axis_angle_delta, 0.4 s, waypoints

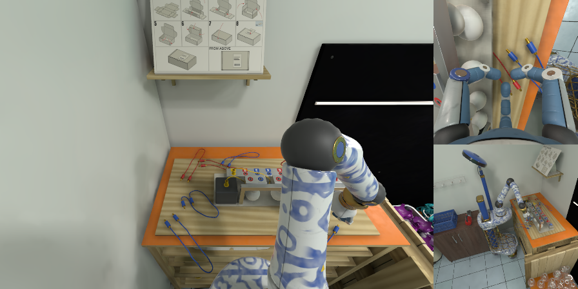R 380 -293 969, 31 -14 -94, -84 42 -34, 20, tips 0 -18 133, 16 9 133, -16 9 133. Base. Head 0 40. Camera 25 151 1606, 76 0 -64, 0 -100 0

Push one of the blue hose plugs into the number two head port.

position: -0.6 0.1 -7.3; rotation: -0.52 0.53 -0.67 0.7; thumb: 0.0 0.0 0.0; index: 0.1 0.1 0.0; middle: 0.0 0.0 0.0
base: 0.0 0.0 0.0
head: 0.0 0.4
